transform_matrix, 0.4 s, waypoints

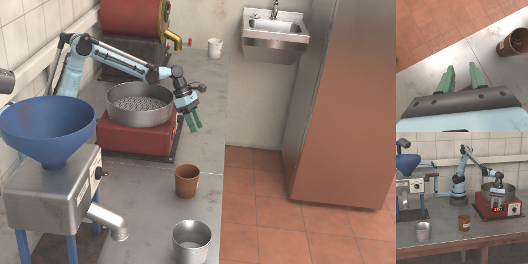R 450 142 141, 44 -26 -86, -33 -94 12, 36. Camera 508 -1163 890, -3 86 -51, 99 8 8
matrix: 0.836 -0.325 0.441 0.450 -0.228 -0.938 -0.260 0.142 0.499 0.117 -0.859 0.141; gripper: 0.036

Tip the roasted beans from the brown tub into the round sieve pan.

matrix: 0.505 -0.404 0.763 0.460 -0.187 -0.914 -0.360 -0.016 0.843 0.039 -0.537 0.141
